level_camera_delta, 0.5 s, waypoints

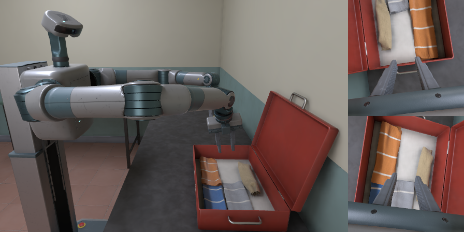R 217 449 916, 18 93 34, 98 -17 -5, 44. L 228 449 1135, 14 93 -35, -98 17 5, 44. Base. Camera 625, 0 31 95, 100 1 0

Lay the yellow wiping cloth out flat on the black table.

R500500501500500500500 L500500501500500500500 B509643501
